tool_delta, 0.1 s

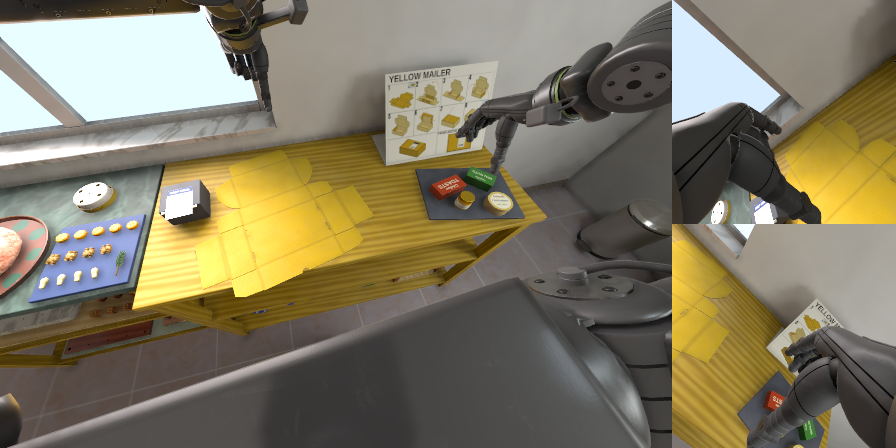R 253 271 326, 0 100 0, -29 0 96, 78, tips 13 -10 103, 16 89 104, 3 72 103, -11 78 103, -23 83 88. L -134 223 429, 0 100 0, 29 0 -96, 60, tips 13 11 103, 13 -88 104, 5 -37 63, -8 -33 57, -18 -33 50. Base. Head -17 58. Camera 631, 0 85 53, 100 0 0

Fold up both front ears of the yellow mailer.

R500500500500500500482t500500500i497500500m502465463r502455458l506449473 L500500500500500500500t500500500i500499500m500500500r500500499l500500500 B500500500 E499499
